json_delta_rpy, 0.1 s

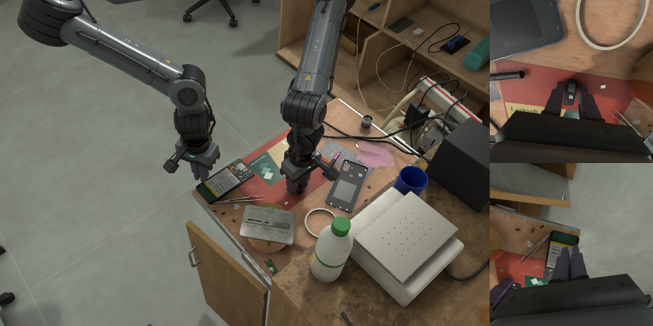R 508 12 818, 0 0 -100, -66 -76 0, 7. L 573 254 763, 0 0 -100, 40 -92 0, 30. Camera 1137 -33 1696, -58 15 -80, 26 97 -1

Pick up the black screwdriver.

{"right": {"position": {"x": 1.0, "y": 3.4, "z": 4.0}, "rotation": {"roll": 0.4, "pitch": -1.5, "yaw": 3.5}, "grip": 0.28}, "left": {"position": {"x": 0.9, "y": 0.6, "z": 10.8}, "rotation": {"roll": 0.0, "pitch": 0.0, "yaw": 0.5}, "grip": 0.38}}
